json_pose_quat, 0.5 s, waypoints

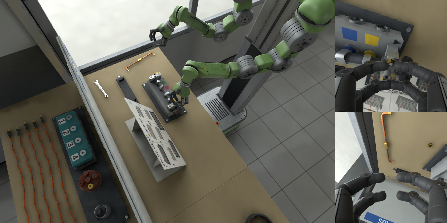R 523 -379 200, 65 -18 -74, -12 94 -33, 18, tips 19 -17 130, 18 17 131, -18 17 131, -18 -17 131. L 603 47 122, 33 8 -94, -25 97 0, 7, tips 19 11 130, 18 -12 130, -18 -5 129, -18 5 129. Base. Camera 961 501 1119, -25 -38 -89, -86 50 3
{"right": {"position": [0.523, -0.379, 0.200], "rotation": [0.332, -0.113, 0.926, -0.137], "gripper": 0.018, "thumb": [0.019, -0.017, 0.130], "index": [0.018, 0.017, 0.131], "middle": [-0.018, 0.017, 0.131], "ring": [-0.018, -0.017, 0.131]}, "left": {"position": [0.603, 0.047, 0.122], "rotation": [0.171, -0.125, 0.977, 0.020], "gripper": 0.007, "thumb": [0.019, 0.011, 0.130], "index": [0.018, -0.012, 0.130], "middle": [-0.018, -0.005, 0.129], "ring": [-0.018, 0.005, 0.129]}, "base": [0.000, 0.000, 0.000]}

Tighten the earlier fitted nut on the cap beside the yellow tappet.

{"right": {"thumb": [0.019, -0.016, 0.130], "index": [0.018, 0.017, 0.130], "middle": [-0.018, 0.017, 0.130], "ring": [-0.018, -0.017, 0.130]}, "left": {"position": [0.604, 0.043, 0.121], "rotation": [0.171, -0.001, 0.985, 0.000], "gripper": 0.000, "thumb": [0.019, -0.003, 0.121], "index": [0.018, 0.009, 0.116], "middle": [-0.018, 0.012, 0.116], "ring": [-0.018, -0.013, 0.116]}}
